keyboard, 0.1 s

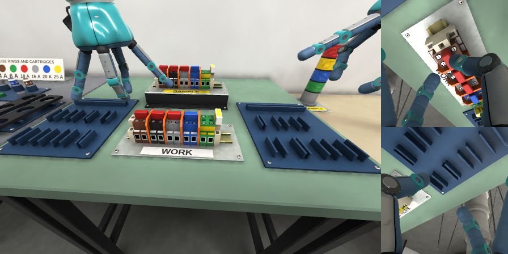R 266 71 231, -24 97 1, -8 0 -100, 46, tips 0 -30 123, 92 0 112, 0 30 123, -96 0 109. L -124 101 256, 8 100 2, -21 -1 98, 18, tips 0 16 122, 87 0 116, 0 -16 123, -84 0 118. Base. Head 7 36. Camera 210, 0 59 81, 100 0 0

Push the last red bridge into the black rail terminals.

L> a20 r8 w1 z4 thumb 0 1 0
